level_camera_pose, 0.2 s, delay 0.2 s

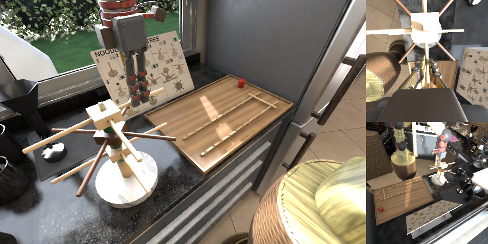R -114 252 380, 0 100 1, -63 -1 77, 9. Camera 536, -1 67 75, 100 1 0
R471563345500600501437499577009

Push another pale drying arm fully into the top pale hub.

R471563345500600501437499577000
